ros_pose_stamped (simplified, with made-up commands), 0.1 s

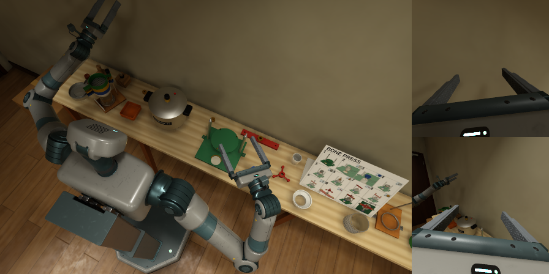R 349 -369 538, 74 67 -7, 66 -74 -13, 128. L 718 396 668, 88 -19 44, -34 -89 30, 128. Base. Camera -101 -380 1411, 44 14 -89, 39 -92 5
right_pose: {position: {x: 0.3495, y: -0.3687, z: 0.5380}, orientation: {x: -0.698, y: -0.220, z: -0.618, w: 0.288}}
right_gripper: {position: 0.1280}
left_pose: {position: {x: 0.7178, y: 0.3961, z: 0.6678}, orientation: {x: 0.529, y: 0.034, z: 0.816, w: 0.230}}
left_gripper: {position: 0.1280}
base: {forward: 0.0000, left: 0.0000, turn_left: 0.000}

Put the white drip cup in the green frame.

right_pose: {position: {x: 0.3496, y: -0.3687, z: 0.5379}, orientation: {x: -0.698, y: -0.220, z: -0.618, w: 0.287}}
left_pose: {position: {x: 0.7302, y: 0.4040, z: 0.5867}, orientation: {x: 0.632, y: 0.082, z: 0.753, w: 0.165}}
